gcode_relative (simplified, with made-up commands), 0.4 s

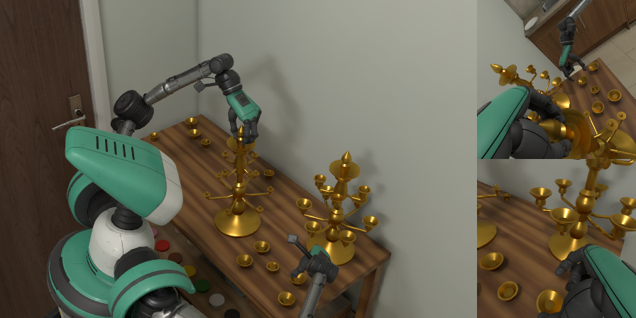R 534 -121 78, -22 45 -86, 88 48 3, 38, tips 15 11 125, 15 83 125, 6 44 74, -10 40 66, -21 39 60. L 488 186 333, 0 1 -100, -33 95 0, 21, tips 17 -28 124, 24 -63 125, 6 -64 125, -10 -40 59, -21 -40 53. Base. Camera -166 -1066 1336, 36 71 -61, 90 -44 4

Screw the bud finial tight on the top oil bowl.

T1 G91 G1 X0.0 Y0.0 Z0.0 A0.0 B0.0 C0.0 S37.4
T2 G91 G1 X0.1 Y-0.7 Z-0.8 A-0.1 B-0.2 C-23.8 S24.5
T2 M100 (thumb) 1.1 13.4 3.1
T2 M100 (index) 0.9 -6.8 1.3
T2 M100 (middle) 0.8 -8.4 2.0
T2 M100 (ring) 0.1 0.0 1.6
T2 M100 (little) -0.2 0.9 1.1
